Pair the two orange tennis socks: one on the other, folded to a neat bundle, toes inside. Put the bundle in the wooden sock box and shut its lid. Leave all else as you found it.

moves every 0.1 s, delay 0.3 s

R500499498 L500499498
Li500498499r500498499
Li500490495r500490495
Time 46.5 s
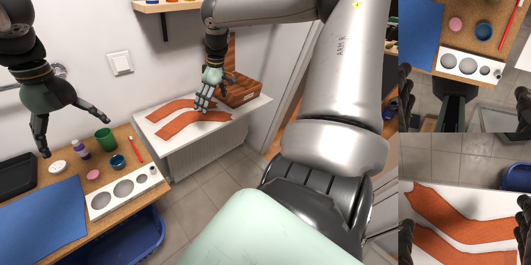C543 R513591393500600499430500428126t500425645i523574647m500574647r477574647e565504342 L418572328499600499569501572126t500576645i523426647m500426647r477426647e428493248

Li500486493r500486493
Li500480489r500480489
Li500484491r500484491
Li500487491r500487491
Li500491492r500491492
Li500494495r500494495
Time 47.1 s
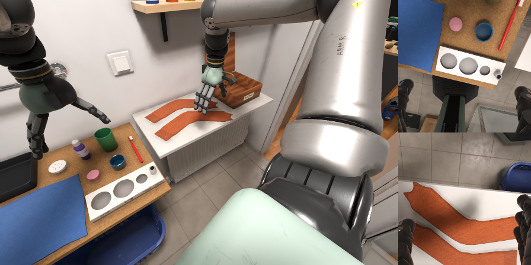C543 R513591393500600499430500428126t500425645i523574647m500574647r477574647e565504342 L418572328499600499569501572126t500576645i523407637m500426647r477407637e428493248

hold
Ri500503499r500503499
Ri500511495r500511495
Ri500517491r500517491
Ri500519489r500519489
Ri500514491r500514491
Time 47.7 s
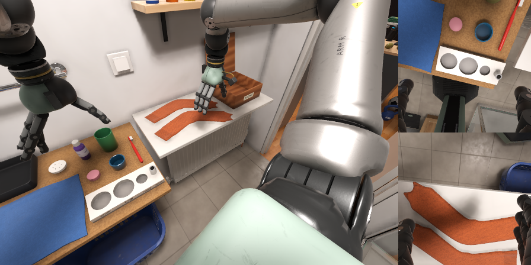C543 R513591393500600499430500428126t500425645i523575646m500574647r477575646e565504342 L418572328499600499569501572126t500576645i523397629m500426647r477397629e428493248

Ri500512491r500512491
Ri500509493r500509493
hold
Ri500504497r500504497
R499499497501501500500t500504500m500496500 L500501498500496500500t500496500m500504500
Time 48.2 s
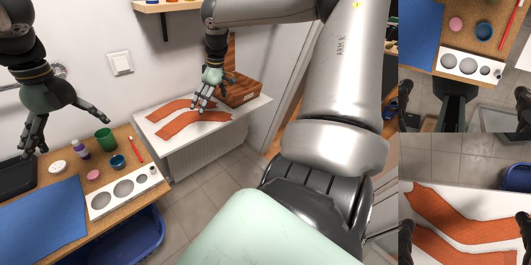C543 R513591393500600499430500428126t500424645i523597633m500574647r477597633e565504342 L418572328499600499569501572126t500576645i523397629m500426647r477397629e428493248

R497500495501503500500t500507500m500493500e498498499 L500503498500489499500t500493500m500508500
R495501493501504500500t500510500m500490500e497496498 L499506497501480498500t500490500m500510500
R493501491501505501500t500511500m500490500e498496498 L498508496501472497500t500489500m500510500
R491501488501506501500t500510500m500490500e500498499 L497510496500466497500t500491500m500510500
R490502487502507501500t500508500m500489500 L498511496500463497500t500492500m500511500
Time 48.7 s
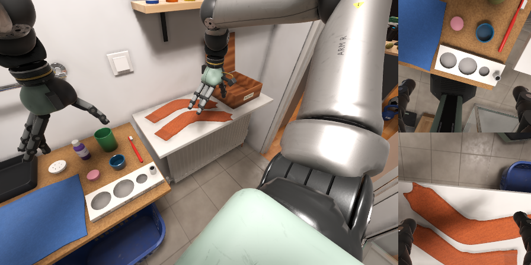C543 R512591392500600500428500430121t500429645i523603629m500568647r477603629e565503341 L418573328500600499561500579121t500571645i523397629m500432647r477397629e425494248

R490504486502509501500t500506499m500489499 L499512496500462497500t500494500m500511500
R488504484502510501500t500506499m500489499 L498511496500463497500t500494500m500511500e482513499
R486504482502511501500t500506500m500490500 L498512496500462496500t500494499m500511500e483511497
R486504481502511501500t500507500m500489500 L498511496500462496500t500493499m500511500e482512497
R485504481503511501500t500508500m500489500 L498511496500462496500t500492499m500511500e483510496
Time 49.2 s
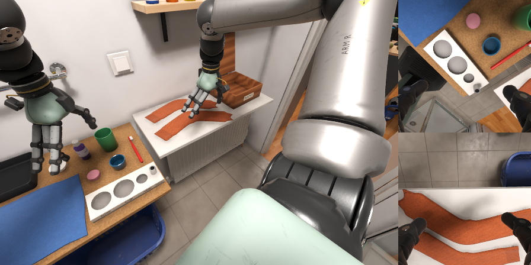C543 R507593387499600503419501441093t500442645i523603629m500552647r477603629e567503341 L417579327505600502499498600093t500559646i523397629m500448647r477397629e414501248

R485505482503511501500t500509500m500488500 L499511496500463497500t500491500m500512500e485509495
R486505482502511501500t500509499m500488500 L499512496501462497500t500491500m500512500e483512495
R486504482502511501500t500509500m500488500 L498511496502462498500t500491500m500512500
R486504482502511501500t500509500m500495500 L498511496502462499500t500491500m500505500
R485505481502511501500t500509500m500495500 L499511496503462499500t500491500m500505500e488509495
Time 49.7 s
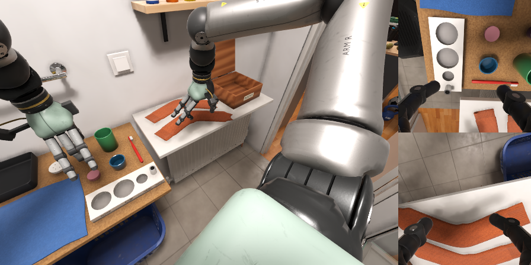C543 R499596377499600508409502459068t500451645i523603629m500536646r477603629e565504342 L417586326508599508434500575067t500549645i523397629m500464647r477397629e404506244

R486505482502511501500t500510500 L500511496503463500500t500490500e493504496
R486505481503511501500t500511500 L500511496503462500500t500489500e494506499
R487505482502510501500t500501500e486500505 L500512496503462500500t500499500m500502500e495509502
R487504484502509501500t500506499i500498502m500489498r500498502e487503505 L499512496503463500500t500494499i500501501m500511497r500501501e501503503
R488503486502508501500t500502500i500499500m500499500r500499500 L499512496503462500500t500498500i500500499m500500499r500500499e504501505
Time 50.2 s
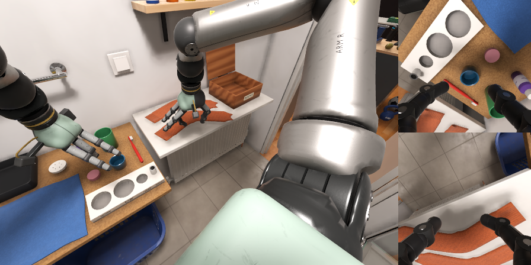C543 R492599368500599513402503480046t500463645i523603629m500527646r477603629e559502343 L416593325500599516401498512046t500537645i523397629m500473647r477397629e397511241

R490502487502507501500t500505500m500501500 L500511497503463500500t500495500m500498500e507499507
R492502488501506501500t500502500i500501499m500504501r500501499 L500511497503465500500t500498500i500499499m500498501r500499499e509499509
R494502491501506501500t500504500i500504496m500503501r500504496 L499509497503468500500t500492498i500501500m500510497r500501500e509501510
R495501493501505501500i500504496r500504496 L500507497502474500500t500498500i500497497m500499500r500497497e510498508
R496501494i500504497m500501500r500504497 L500505498501482500500t500498500i500496496r500496496e509497506
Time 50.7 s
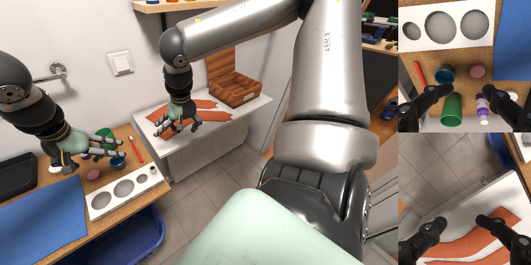C543 R485602361501599517400502496037t500469645i523599632m500524646r477599632e552501344 L415599324487598518417499445037t500531645i523400632m500476646r477400632e399511244

R497500495500501500500i500502498r500502498 L500502498501490500500i500498498m500493502r500498498e505499504
R499499497500501500500i500503497r500503497 Li500498498r500498498
Ri500501499r500501499 Li500498498r500498498
Li500497498r500497498
R500499499 Li500497498r500497498
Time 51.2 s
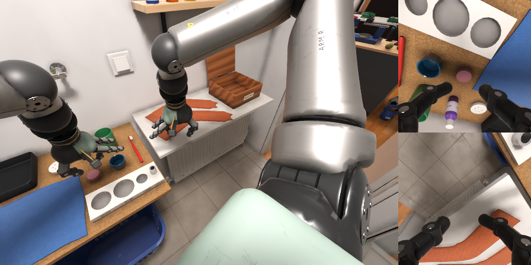C543 R483603358501598517400501502036t500472645i523602630m500526647r477602630e549500344 L414602323481597515442501419035t500528645i523402633m500475646r477402633e403510246

Li500496497r500496497
Li500496496r500496496
R500498498 L500499497
hold
R500498498
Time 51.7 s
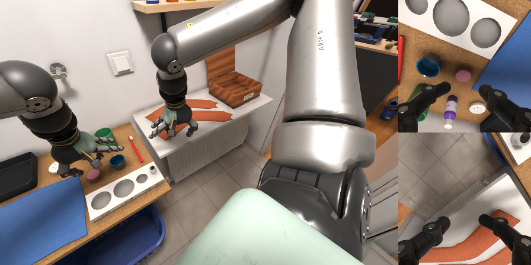C543 R483603359501598517400501502036t500472645i523603629m500526647r477603629e550501344 L414602323481597515442501419035t500528645i523401632m500474647r477401632e403510247

hold
hold
hold
B503494499
B509485498
B514476496
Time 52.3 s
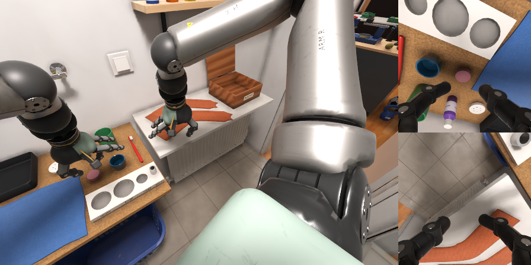C543 R483602358501598517400501502036t500472645i523603629m500526647r477603629e550500344 L414602323481597515442501419035t500528645i523398629m500474647r477398629e402510246

B519467495
B524459494
B527453493
B530449492
B532445491
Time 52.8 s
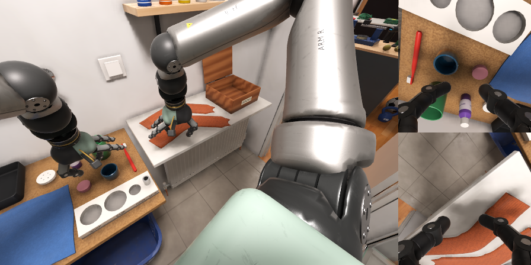C543 R483602359502598518400501502036t500472645i523603629m500526647r477603629e550500345 L414602323481597515441501419035t500528645i523398629m500474647r477398629e403510247

B533443491
B532443491
B532445491
B530449492
B528452493
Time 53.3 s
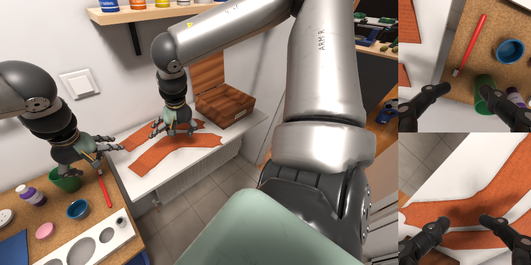C543 R483602358501598517400501502036t500472645i523603629m500526647r477603629e550500344 L414603323481597515442501419035t500528645i523398629m500474647r477398629e403510246

B524459494
B520466494
B514475496
B509485498
B504494499
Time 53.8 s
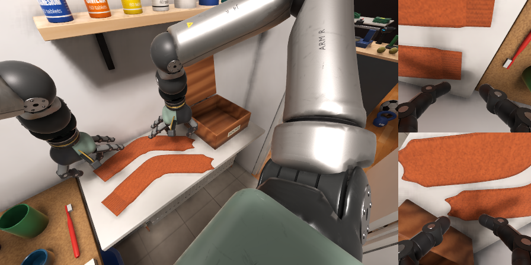C543 R483602358501599517400501502036t500472645i523603629m500526647r477603629e549500343 L414602322481597515441501419035t500528645i523398629m500474647r477398629e402510245

hold
hold
hold
hold
R499508503 L499508503499500499500
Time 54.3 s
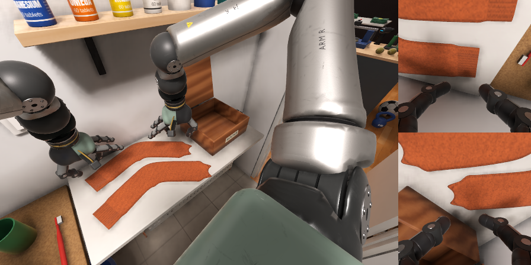C543 R483602358501598518400501502036t500472645i523603629m500526647r477603629e550500345 L414602323481597515442501419035t500528645i523398629m500474647r477398629e402510246

R497517504 L496517505498500499500
R496525505 L494525508498500498500
R496530507 L494529510498499497500
R496529506 L494528509497499498500
R497525504 L497525506498500499500
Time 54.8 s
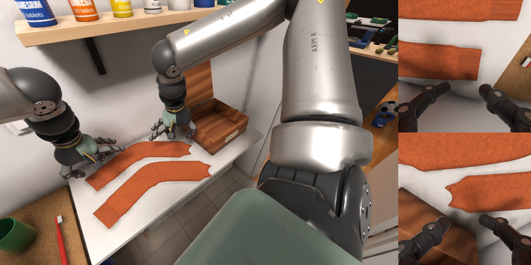C543 R482609360502598517400501502036t500472645i523603629m500526647r477603629e546503347 L413609326483598512442500419035t500528645i523398629m500474647r477398629e403515250

R499520502 L498521503
R500517500 L499518501500500500500
R500516499 L499516499
R500515499 L499514499e501508504
R500508499 L500508499e501504502
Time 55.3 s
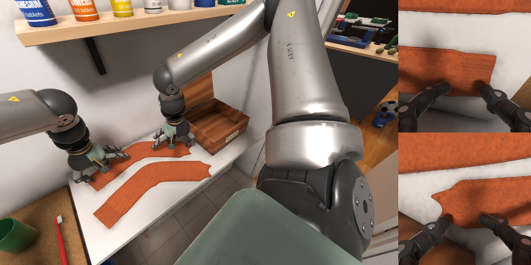C543 R481623363502598517400501502036t500472645i523603629m500526647r477603629e540509351 L411623329485598509442498418035t500528645i523398629m500474647r477398629e404525256

Le501504502
L500506499
Rm500501501 Lm500499501
hold
R500503499 L500504498500500499500t500500501
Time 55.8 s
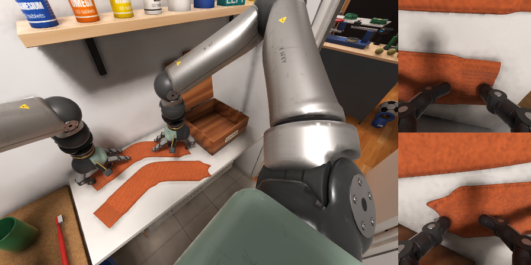C543 R480626364501598518400501502035t500472645i523602629m500525646r477602629e539511353 L410625330484598509442499418035t500528644i523398629m500475646r477398629e404526257

R500502499t500501500m500500501 L501503498m500500501
R499501499t500504500m500497501 L502502499t500496501m500504501
R498501499m500496501 L502502500
R498501498t500505500 L503502501t500495500m500505500
R498500498t500504500m500496500 L503501501t500494500m500505500
R498500499t500504500m500496500 L503501501t500494500m500505500
